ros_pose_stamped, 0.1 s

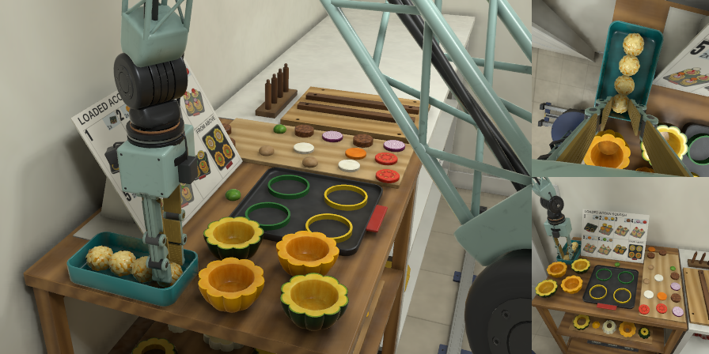R 407 -572 55, 0 0 -100, -35 -94 0, 42. Base. Camera 299 347 713, -6 -88 -48, -100 7 0
pose: {position: {x: 0.4066, y: -0.5719, z: 0.0546}, orientation: {x: 0.984, y: -0.180, z: 0.000, w: 0.001}}
gripper: {position: 0.0419}
base: {forward: 0.0000, left: 0.0000, turn_left: 0.000}

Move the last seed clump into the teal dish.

pose: {position: {x: 0.4067, y: -0.5721, z: 0.0549}, orientation: {x: 0.984, y: -0.179, z: 0.000, w: 0.001}}
gripper: {position: 0.0521}
base: {forward: -0.0001, left: -0.0001, turn_left: 0.000}
